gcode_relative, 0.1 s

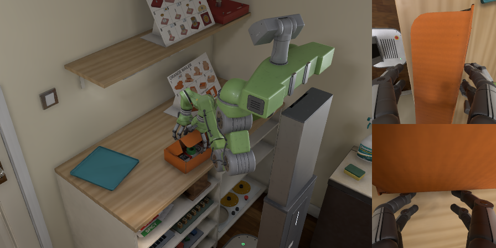R 575 -73 44, 1 14 -99, 4 99 14, 70, tips 19 -43 147, 18 43 146, -18 43 146, -18 -42 146. L 417 0 147, 22 -1 -98, 97 -5 22, 122, tips 18 69 147, 18 -69 147, -18 -69 146, -18 69 146. Base. Camera -556 1209 1357, 53 -61 -58, -76 -65 0

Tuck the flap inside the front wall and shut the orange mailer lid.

T1 G91 G1 X0.0 Y0.0 Z0.0 A0.0 B0.0 C0.0 S69.9
T2 G91 G1 X-0.4 Y-0.1 Z-0.3 A0.1 B1.1 C-0.3 S120.2
T2 M100 (thumb) 0.0 -2.4 0.0
T2 M100 (index) 0.0 2.2 0.1
T2 M100 (middle) 0.0 2.9 0.1
T2 M100 (ring) 0.0 -3.1 -0.1
